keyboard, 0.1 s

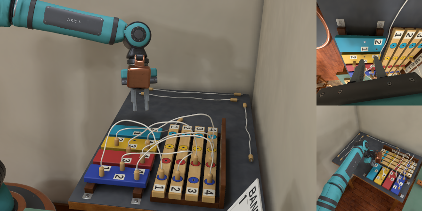R -57 523 1078, 6 91 -41, 99 -1 12, 27. Base. Camera 642, 0 43 90, 100 0 0

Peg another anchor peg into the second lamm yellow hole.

> d10 w8 i2 e3
